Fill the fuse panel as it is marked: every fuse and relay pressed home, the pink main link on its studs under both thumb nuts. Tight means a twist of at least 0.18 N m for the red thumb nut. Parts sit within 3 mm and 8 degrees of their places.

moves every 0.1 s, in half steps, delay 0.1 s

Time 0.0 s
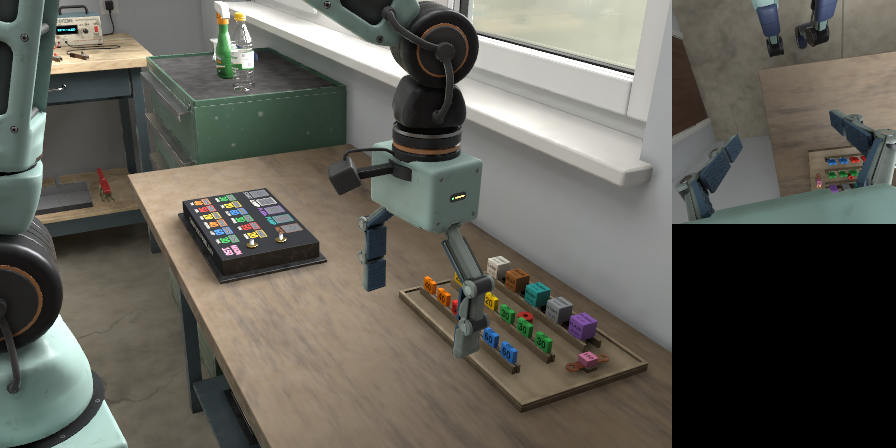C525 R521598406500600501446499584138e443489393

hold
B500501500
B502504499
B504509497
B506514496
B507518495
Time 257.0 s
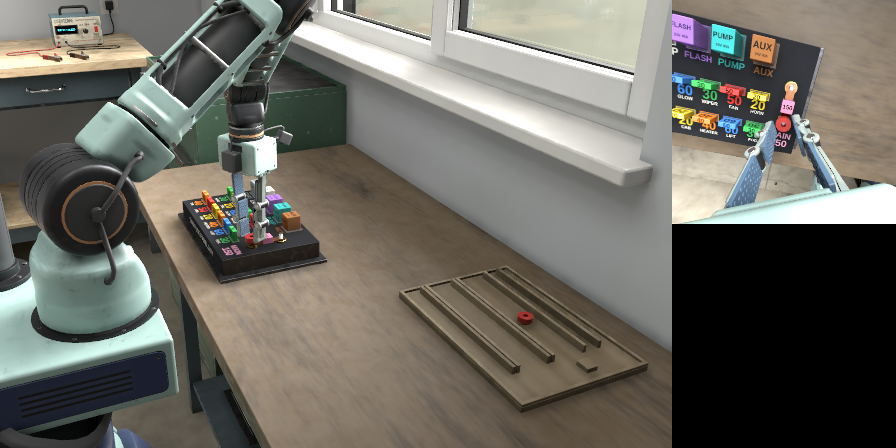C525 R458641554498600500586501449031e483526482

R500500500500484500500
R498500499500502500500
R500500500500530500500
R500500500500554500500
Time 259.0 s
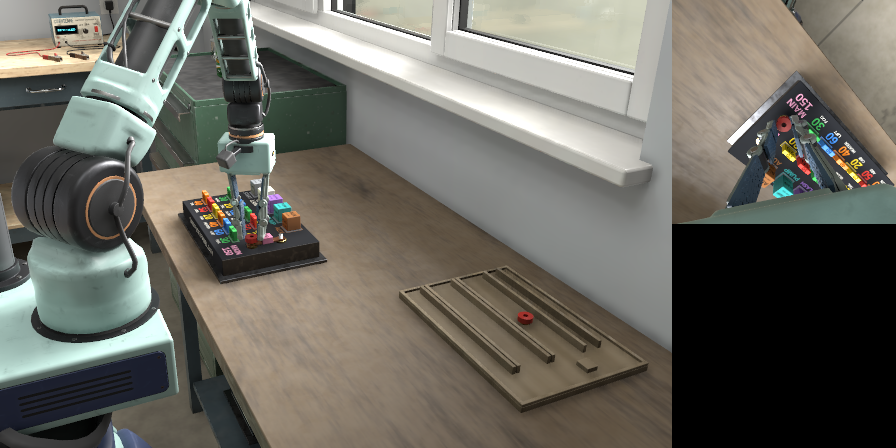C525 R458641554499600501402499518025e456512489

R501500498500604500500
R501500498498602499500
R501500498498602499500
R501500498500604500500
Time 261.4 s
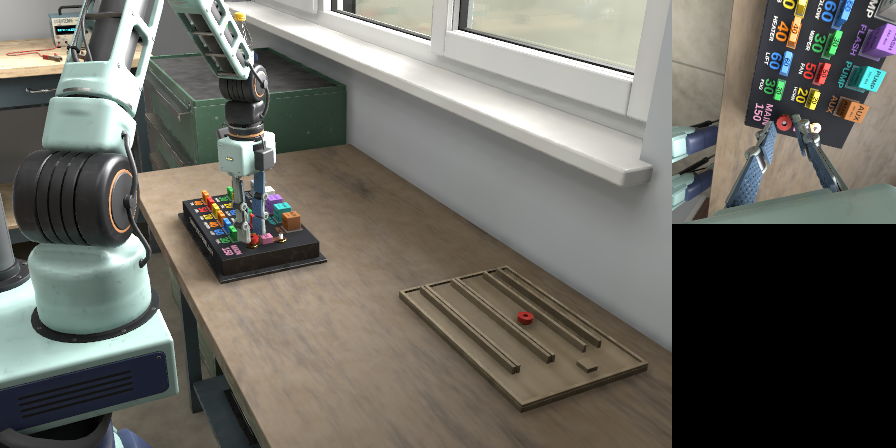C525 R459641554499600500542500591031e440510493

R500500500500410500500
R500500500500408500500
R500500500500410500500
R500500500499420502500
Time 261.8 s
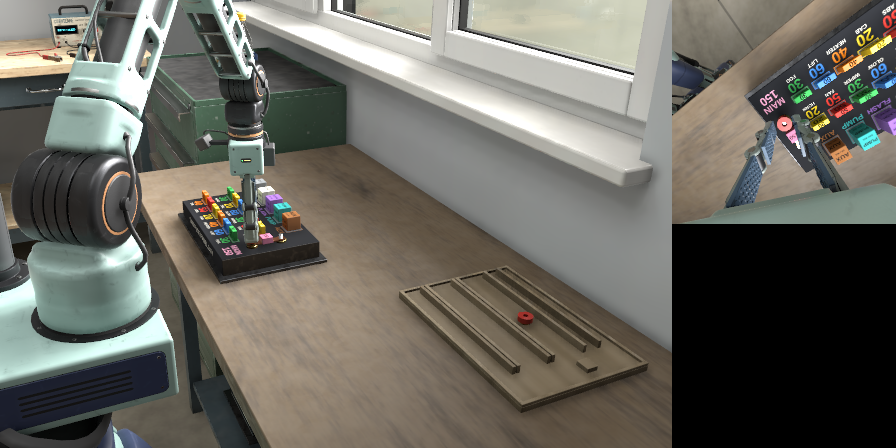C525 R459641554499600501475499597031e446510491

R500502500499432502500
R500504500500450500500
R500506500500466500500
R500504500500484500500
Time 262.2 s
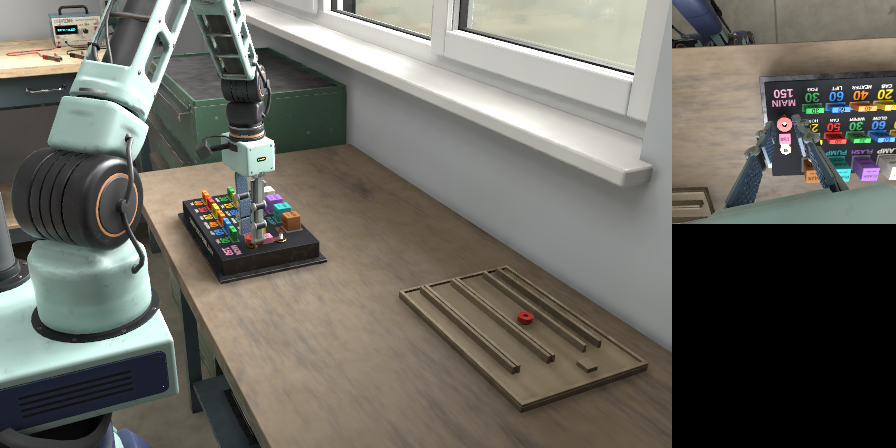C525 R459641554499600500437499577031e449511491

hold
hold
R500500500500500500469
hold
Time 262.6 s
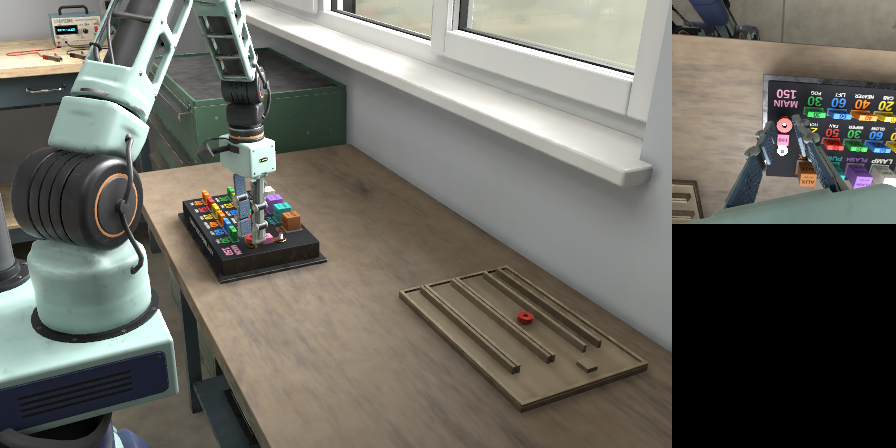C525 R459642554499600500431499572030e450511491

hold
hold
hold
hold
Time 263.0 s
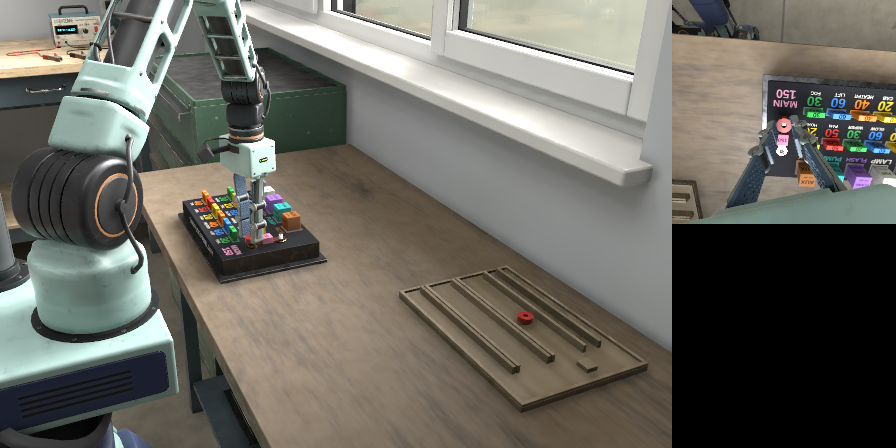C525 R458642554499600501431499572023e450511491

hold
hold
R501500498500514500500
R501500498500526500500
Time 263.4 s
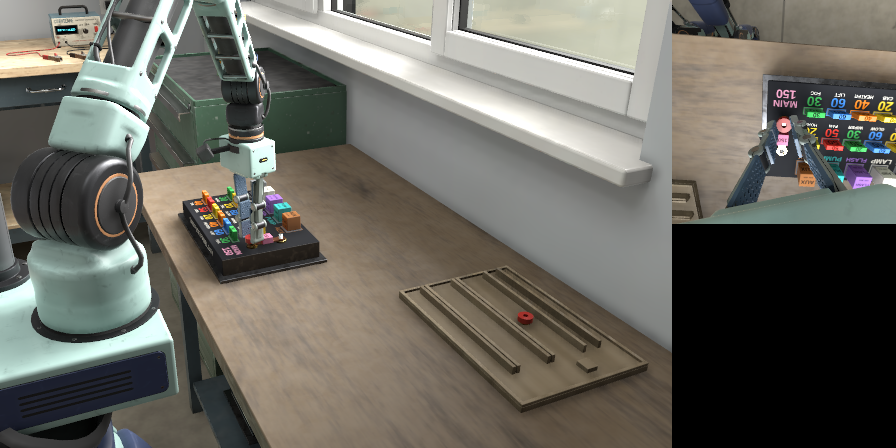C525 R458642554499600501434499575023e449511491

R501500498500530500500e497500501
R503500499500530500500
R503500499500530500500
R503500499500530500500
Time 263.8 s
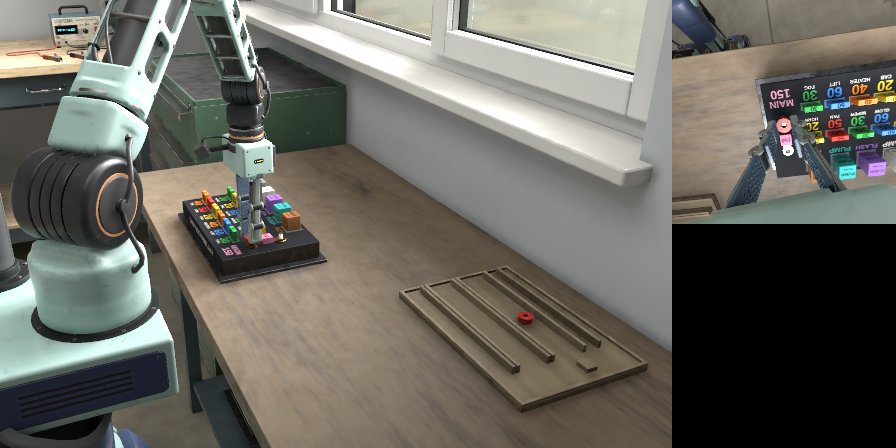C525 R458642554499600501452499587023e448511491

R501500498500530500500
R501500498500530500500
R501500498500530500500
R503498499500530500500
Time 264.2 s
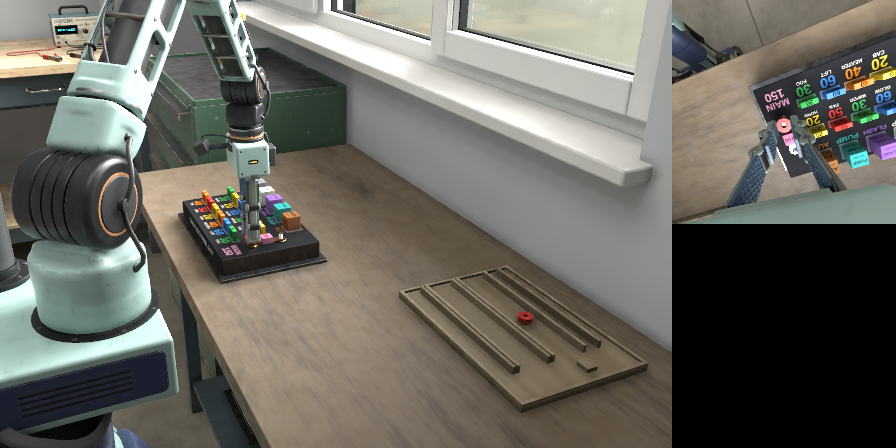C525 R458642554499600501472499596023e446511492

R503498499500530500500
R503498499500528500500
R503498499500518500500
hold
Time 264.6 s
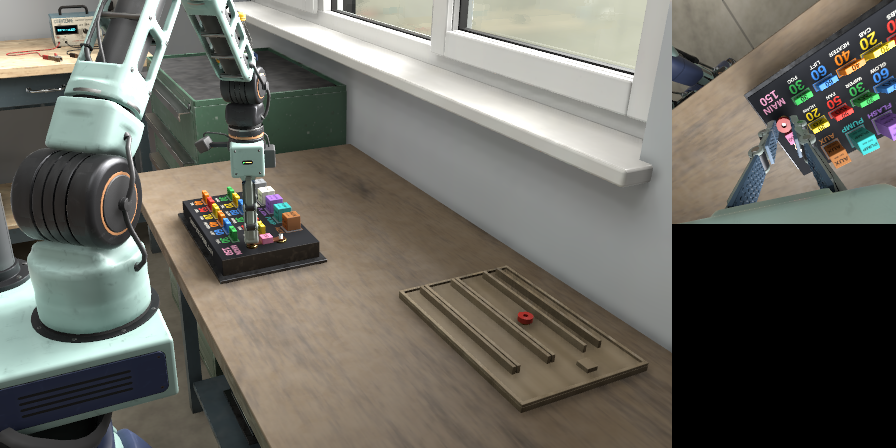C525 R458642554499600501490499599023e445511492

hold
R503498499498492499510
R503500499500480500508
R501500498500450500500
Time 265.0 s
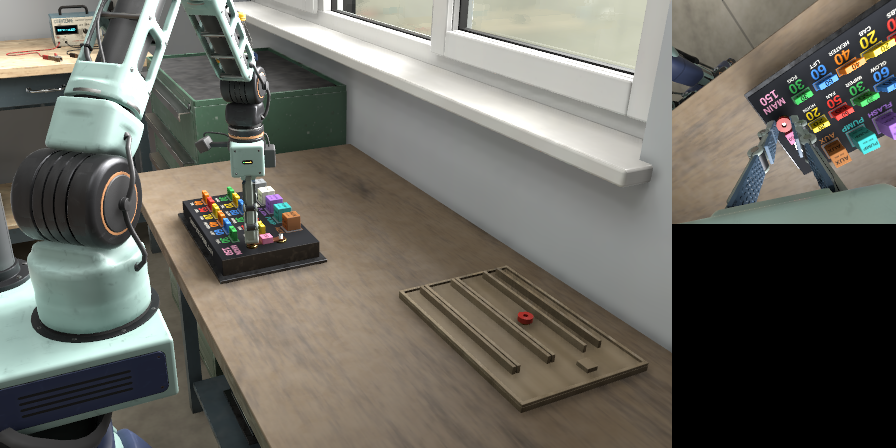C525 R459642554499600500486500599028e445511492

R498500499500422500500
R499500502500420500500
R500500500500436500500
R500500500500464500500
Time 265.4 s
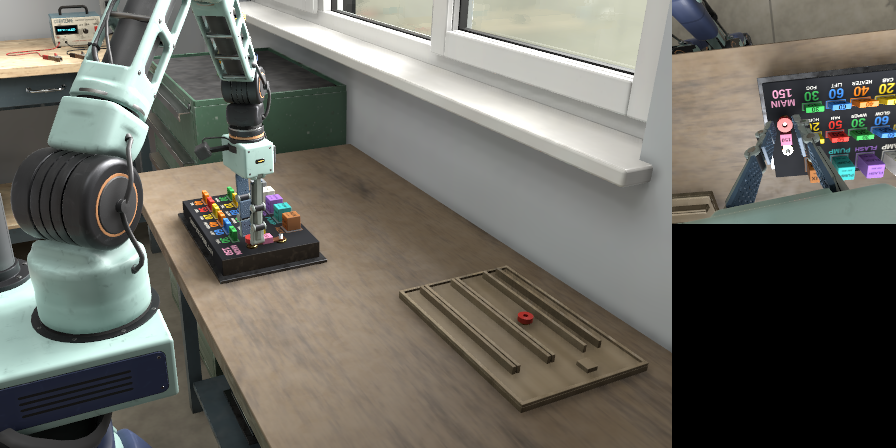C525 R459642554499600501435499576031e450511491

R498500499500488500500
R500500500
R500500500500500500469
hold
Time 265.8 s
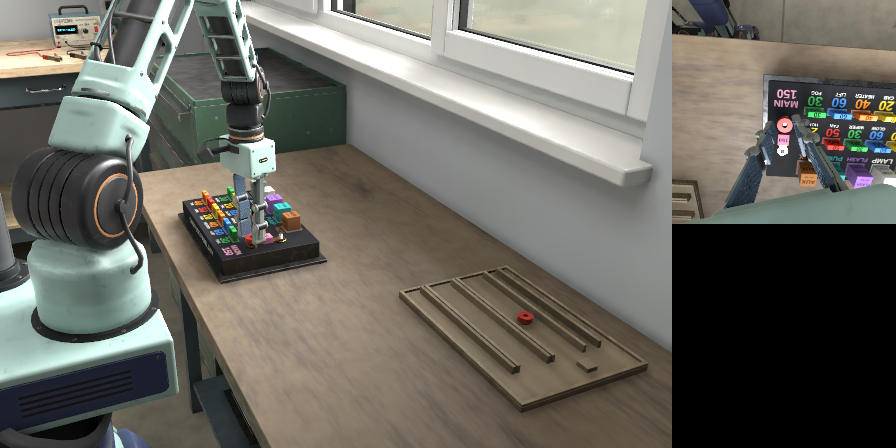C525 R459642554499600501431499573031e450511490

hold
hold
hold
hold
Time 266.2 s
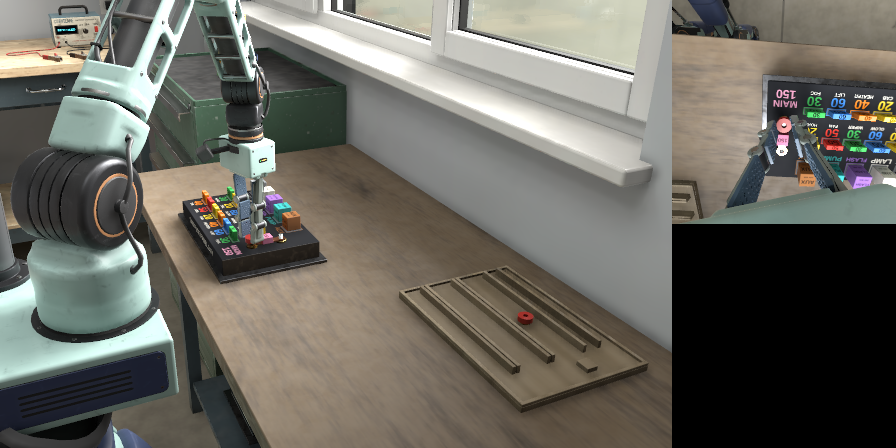C525 R458642554499600501431499572024e450511490

hold
hold
R503500499500512500500
R503500499500526500500
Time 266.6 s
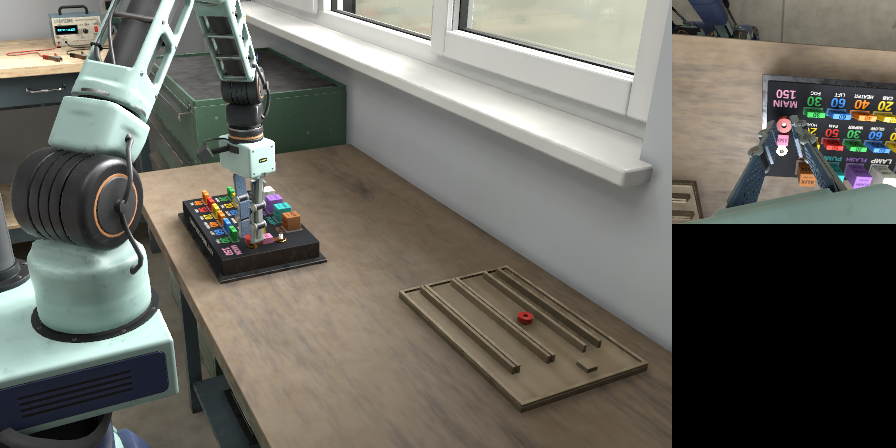C525 R458642554499600501432499573024e450511490

R503500499500530500500
R503500499500530500500
R503500499500530500500
R503500499500532500500
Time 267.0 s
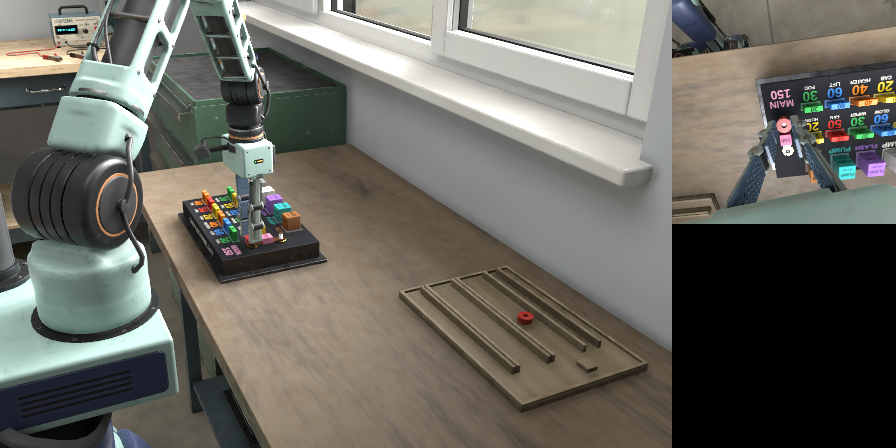C525 R458642554499600501449499586024e449511491

R503500499500530500500
R503500499500530500500
R503498499500532500500
R503498499498530499500
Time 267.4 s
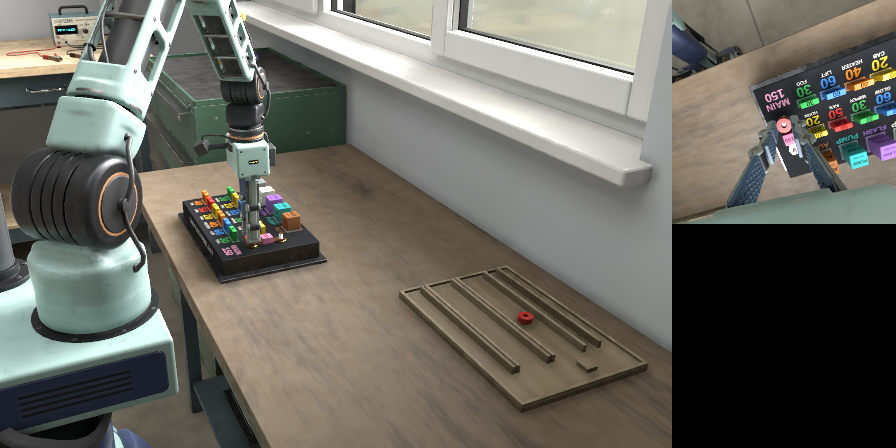C525 R458642554499600501469499595024e447511491

R503498499498524499500
R500500500500490500500
hold
hold
